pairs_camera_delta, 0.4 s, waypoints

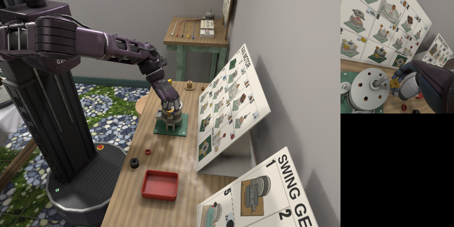R 0 -13 760, 0 78 63, 73 43 -53, 15, tips 9 25 104, 21 52 105, 4 53 105, -8 34 52, -17 33 47. Base. Camera 578, 0 -78 -63

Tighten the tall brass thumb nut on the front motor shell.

position x=-2 y=+1 z=-2 rotation rx=-0.1 ry=+6.3 rz=+5.1 grip=-14 thumb thumb_x=+8 thumb_y=+9 thumb_z=-2 index index_x=-2 index_y=-4 index_z=-1 middle middle_x=+0 middle_y=-4 middle_z=-1 ring ring_x=-1 ring_y=+0 ring_z=-3 little little_x=+0 little_y=+0 little_z=-3 | base forward=+0 left=+0 turn_left=+0.0
